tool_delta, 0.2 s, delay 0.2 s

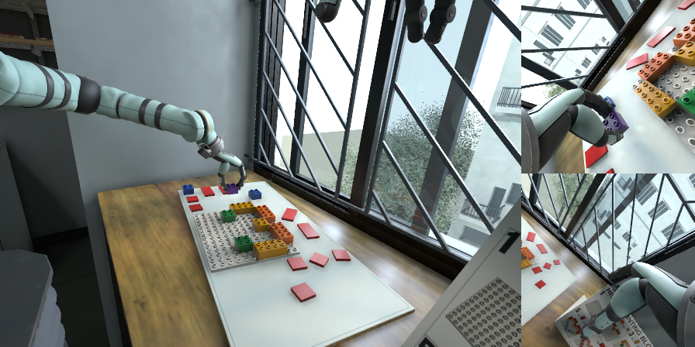R 83 -47 211, 0 100 0, 88 0 48, 81, tips 13 -10 103, 18 89 104, 3 90 105. L -69 293 716, -1 100 1, -90 0 -44, 26, tips 13 -20 104, 20 -59 105, 6 -59 105. Camera 356, 2 33 94, 100 -5 0

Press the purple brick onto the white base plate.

R500500500500500500500t500500500 L576551492500501507484t503468487i498517495m499518493
